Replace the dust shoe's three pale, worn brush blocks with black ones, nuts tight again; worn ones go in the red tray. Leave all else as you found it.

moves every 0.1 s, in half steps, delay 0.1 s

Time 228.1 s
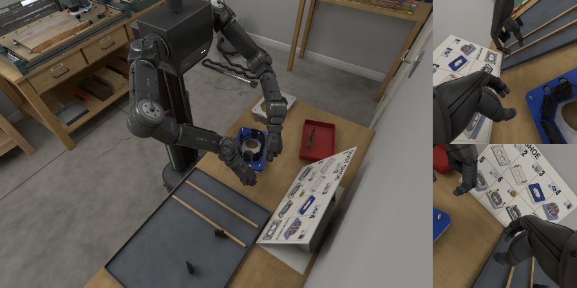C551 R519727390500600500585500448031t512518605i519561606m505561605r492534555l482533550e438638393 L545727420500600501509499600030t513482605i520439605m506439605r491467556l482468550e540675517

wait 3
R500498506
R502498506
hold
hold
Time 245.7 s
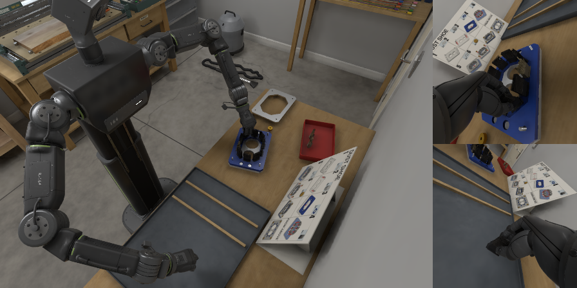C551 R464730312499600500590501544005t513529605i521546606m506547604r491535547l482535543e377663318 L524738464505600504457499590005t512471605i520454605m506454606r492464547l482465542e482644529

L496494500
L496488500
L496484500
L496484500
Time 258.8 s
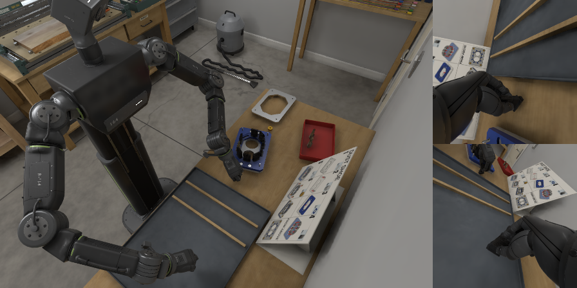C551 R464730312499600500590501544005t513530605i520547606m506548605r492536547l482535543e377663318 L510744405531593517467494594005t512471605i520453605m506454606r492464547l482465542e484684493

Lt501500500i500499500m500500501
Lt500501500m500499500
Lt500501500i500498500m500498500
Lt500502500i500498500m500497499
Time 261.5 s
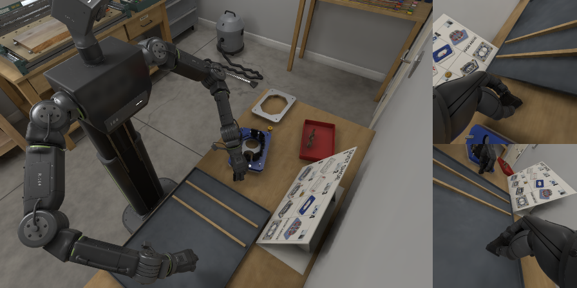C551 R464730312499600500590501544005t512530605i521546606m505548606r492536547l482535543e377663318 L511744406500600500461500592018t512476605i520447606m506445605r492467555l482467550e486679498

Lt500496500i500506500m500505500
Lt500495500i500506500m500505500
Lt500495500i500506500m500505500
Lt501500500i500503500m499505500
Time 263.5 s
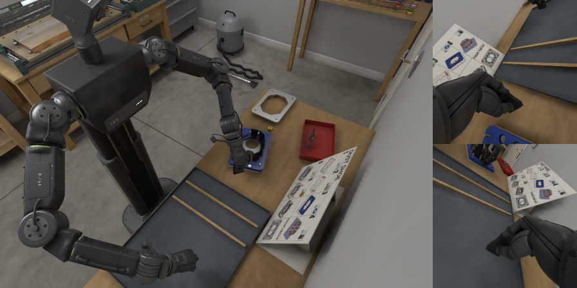C551 R464730312499600500590501544005t512530605i521546606m505548606r492536547l482535543e377663318 L511731406500600500460500592005t512471604i520454606m505452605r492466548l482466544e489674501

L500480508
L502458518
L509436540500498500500
L513424566498496500500
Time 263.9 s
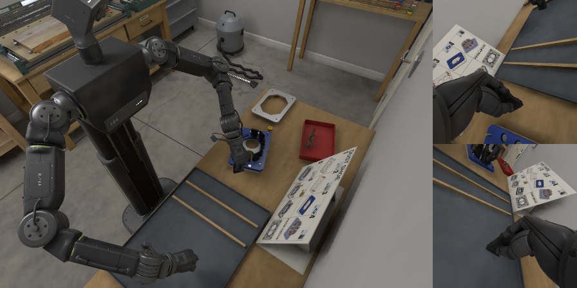C551 R464730312499600500590501544005t512530605i521546606m505548606r492536547l482535543e377663318 L511728408500600500460500592005t512471605i520455606m505452605r492465547l482465543e490671503

L522438602496492500500
L526462630494490502500
L531482649494486502500
Rt502510497i498493497 L535494657494484502500
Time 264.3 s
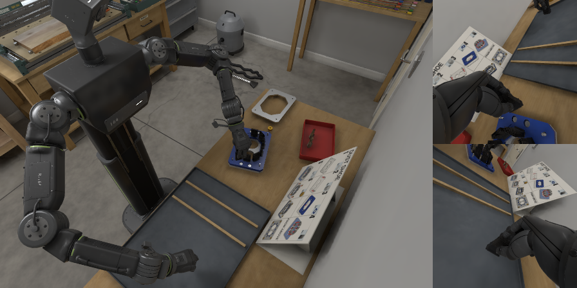C551 R464730312499600500590501544005t512530605i521546606m505548606r492536547l482535543e377663318 L515719422500600498457502590005t512471605i520455606m505452605r492465547l482465543e488658519

L535496659494484500500
L535500657494484500500
L533504649494486500500
L529510637496488500500
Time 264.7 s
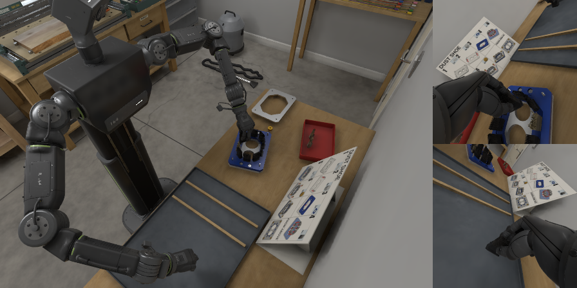C551 R465730312499600500590501544005t512529605i521546606m505548606r492536547l482535543e377663318 L520719447500600494449505586005t511471605i520455606m505452605r492465547l482465543e483638530

L522522610t503489497r500499499
L516530580
L509526548500496498500
hold
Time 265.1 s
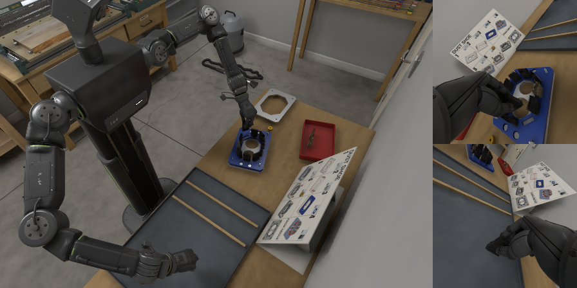C551 R464730312499600500590501544005t512529605i521546606m505548606r492536547l482535543e377663318 L524723463500600492446507584005t512471605i520455606m505453605r492464547l482465543e481631532

hold
hold
hold
hold
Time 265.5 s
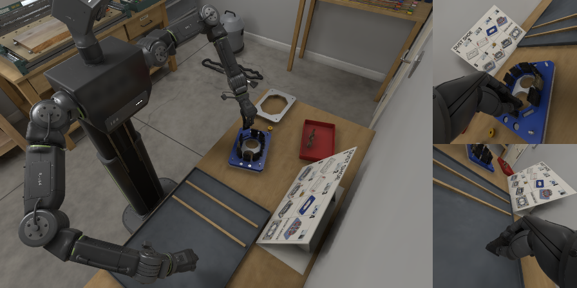C551 R465730312499600500590501544005t512529605i521546606m505548606r492536547l482535543e377663318 L524724465501600492445507583005t512471605i520455606m505453605r492464547l482465543e481631532

hold
hold
L494498496
hold
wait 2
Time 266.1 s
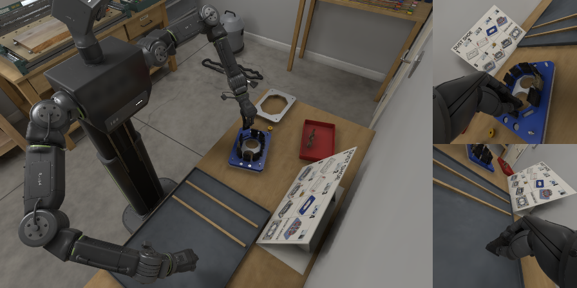C551 R465730312499600500590501544005t512529605i521546606m505548606r492536547l482535543e377663318 L524724465501600492445507583005t512471605i520455606m505453605r492464547l482465543e481631532

L496500500
hold
hold
L494504498506498502500
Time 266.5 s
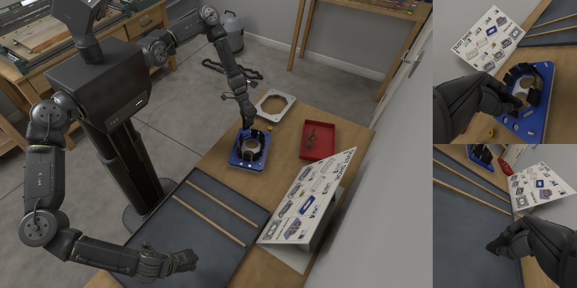C551 R465730312499600500590501544005t512529605i521546606m505548606r492536547l482535543e377663318 L524724465501600492445507583005t512471605i520455606m505453605r492464547l482465543e481631532

L496510498512496504500
L498520496514494502500
L500530498510494502500
L498538498506496500500
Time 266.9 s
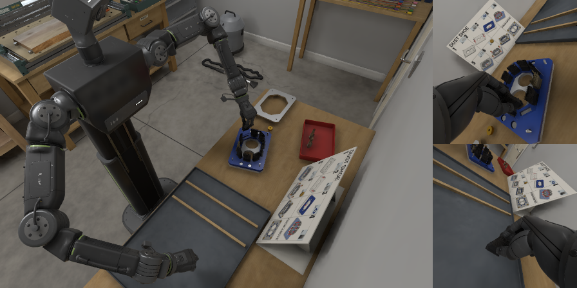C551 R465730312499600500590501544005t512529605i521546606m505548606r492536547l482535543e377663318 L524727464499600498443501582005t512471605i520455606m505453605r492464547l482465543e481634532

L498544500
L496544500
L498542502
L498528500
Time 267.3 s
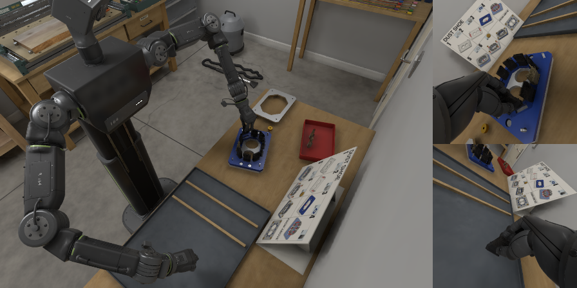C551 R465730312499600500590501544005t512529605i521546606m505548606r492536547l482535543e377663318 L524734464499600499442500581005t512471605i520455606m505453605r492464547l482465543e482640531

L498516500
hold
hold
hold
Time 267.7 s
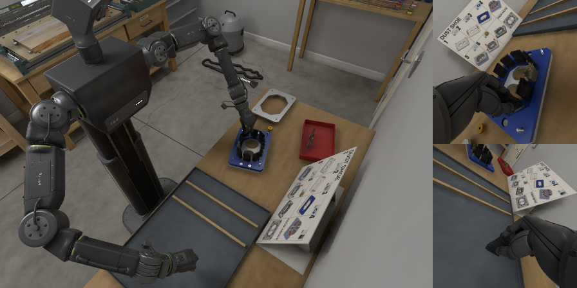C551 R465730312499600500590501544005t512529605i521546606m505548606r492536547l482535543e377663318 L524736464499600499442500581005t512471605i520455606m505453605r492464547l482465543e482642530

hold
hold
hold
L498498502
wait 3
L498500500
L498504500
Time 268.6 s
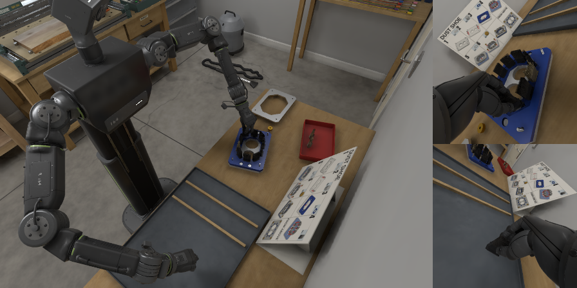C551 R465730312499600500590501544005t512529605i521546606m505548606r492536547l482535543e377663318 L524736465499600499442500581005t512471605i520455606m505453605r492464547l482465543e482642530

L498506498500502500500
L496508500
hold
L496502500
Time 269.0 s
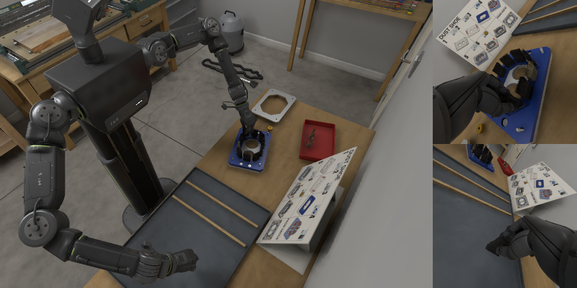C551 R465730312499600500590501544005t512529605i521546606m505548606r492536547l482535543e377663318 L524737465499600499443500582005t512471605i520455606m505453605r492464547l482465543e482643530

hold
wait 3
Rt503510497m500495497 L496500498
hold
hold
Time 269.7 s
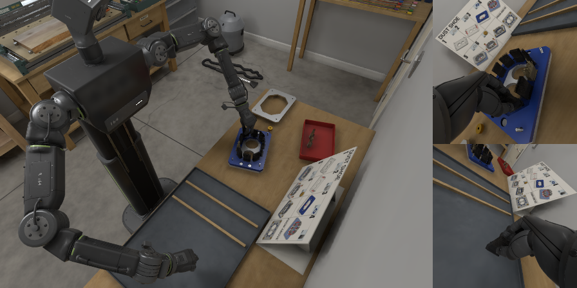C551 R465730312499600500590501544005t513529605i521546606m505548605r492536547l482535543e377663318 L524737464499600499443500582005t512471605i520455606m505453605r492464547l482465543e482643530

L498502500
L498504500
L498506500
L496506500
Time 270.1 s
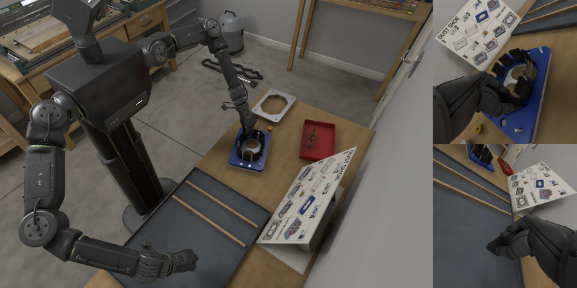C551 R465730312499600500590501544005t513529605i521546606m505547605r492536547l482535543e377663318 L524738464499600499443500582005t512471605i520455606m505453605r492464547l482465543e482644530

hold
hold
hold
hold
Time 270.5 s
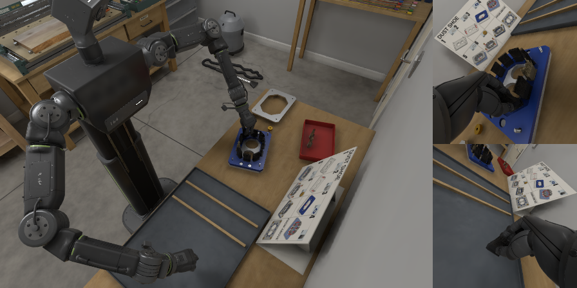C551 R464730312499600500590501544005t513529605i521546606m505547605r492536547l482535543e377663318 L524738464499600499443500582005t512471605i520455606m505453605r492464547l482465543e482644530

Rt501510497i498492497m500497499 L498500502
L498496502t504488497m500504499
L498494502
hold
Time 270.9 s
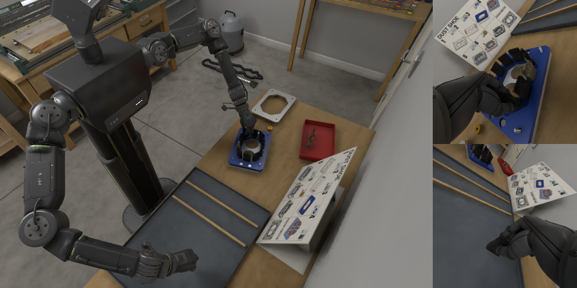C551 R465730312499600500590501544005t513529605i521546606m505548605r492536547l482535543e377663318 L524738464499600499443500582005t512471605i520455606m506453605r492464547l482465543e482643530

L498494502
L498496502
L498496502
hold
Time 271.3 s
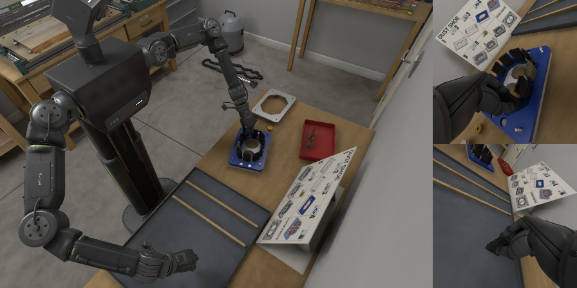C551 R465730312499600500590501544005t513529605i521546606m505548605r492536547l482535543e377663318 L524738464499600499443500582005t513471605i521455606m506452606r492464547l482465543e482643530

hold
hold
L498500502
L500500502
hold
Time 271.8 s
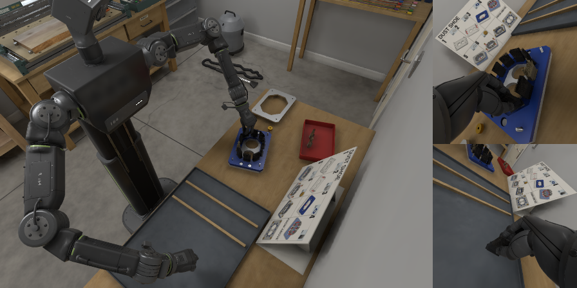C551 R465730312499600500590501544005t513529605i521546606m505548605r492536547l482535543e377663318 L524738465499600499443500582005t513471605i521455606m506452606r492464547l482465543e482643530

Lt502489496m499504498
hold
L496500500
L496502500
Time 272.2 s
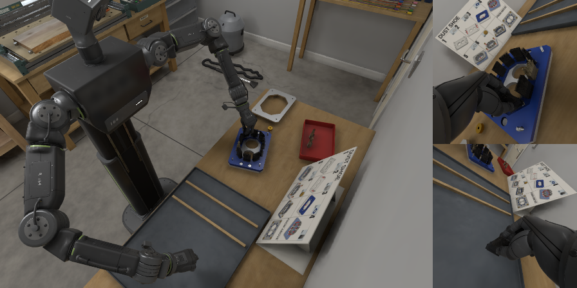C551 R465730312499600500590501544005t513529605i521546606m505548605r492536547l482535543e377663318 L525738465499600499443500582005t513471605i521455606m505453606r492464547l482465543e482643530

L496504500
hold
L498504500
hold
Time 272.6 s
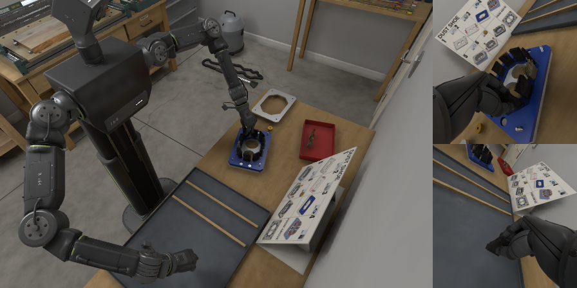C551 R464730312499600500590501544005t513529605i521546606m505548605r492536547l482535543e377663318 L525738465499600499443500582005t513471605i521455606m505453605r492464547l482465543e482643530

hold
hold
L496502502500502498500
L496502502502502496500
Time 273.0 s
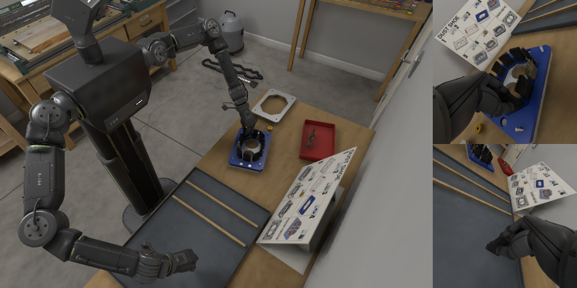C551 R464730312499600500590501544005t513529605i521546606m505548605r492536547l482535543e377663318 L525738465499600499443500582005t513471605i521455606m505453605r492464547l482465543e482644530

L494500500502504494500
L494500500502504492500
L494500500500506492500
L494498500500506492500
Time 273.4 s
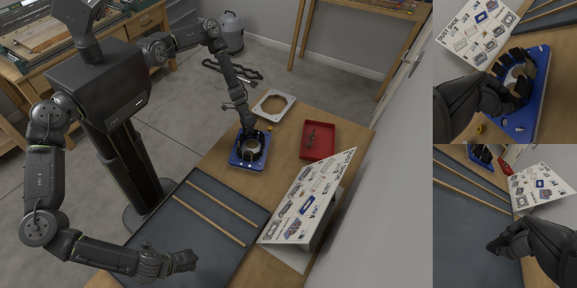C551 R465730312499600500590501544005t513529605i521546606m505548605r492536547l482535543e377663318 L525738465502600500444501583005t513471605i521455606m505453605r492464547l482465543e482644530

L492498500500506494500t501489497
L494498498502504494500
L494498498
hold
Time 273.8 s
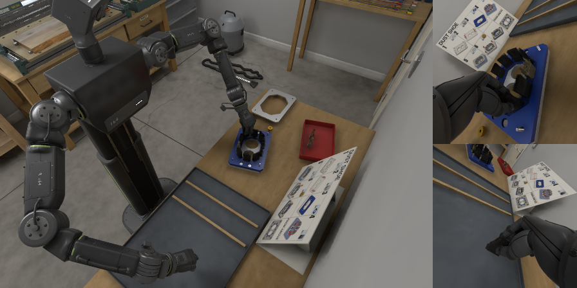C551 R465730312499600500590501544005t513529605i521546606m505548605r492536547l482535543e377663318 L524738464506600500447503585005t512471605i521455606m505453605r492464547l482465543e482644530

Rt503510497m500496498
L494498500
hold
hold
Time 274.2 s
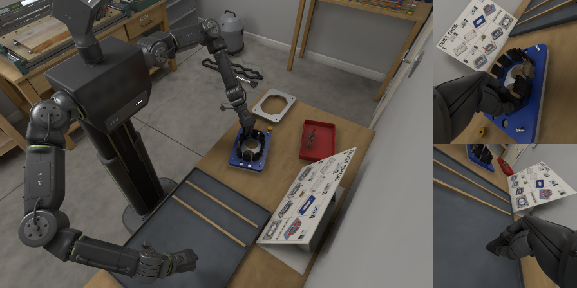C551 R465730312499600500590501544005t513529605i521546606m506548605r492536547l482535543e377663318 L524738464506600501447503585005t512471605i521455606m505453605r492464547l482465543e481644530

L494500500
hold
hold
hold
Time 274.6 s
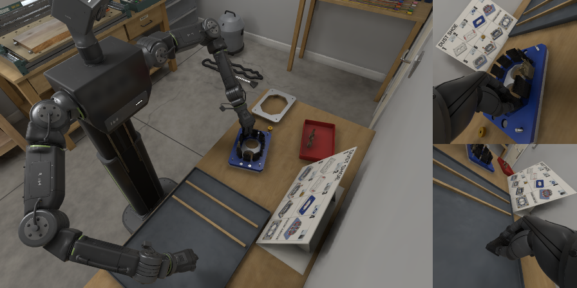C551 R465730312499600500590501544005t513529605i521546606m506548605r492536547l482535543e377663318 L524738464506600501447503585005t512471605i521455606m505453605r492464547l482465543e481644530

L496498500
hold
hold
L496498500502498500500
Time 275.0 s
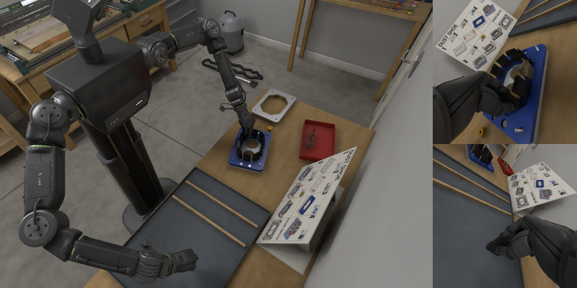C551 R465730312499600500590501544005t513529605i521546606m506548605r492536547l482535543e377663318 L524738464506600501447503585005t512471605i521455606m505453605r492464547l482465543e481644530

L494498498
L494498498502496500500
L494498498502498500500
hold
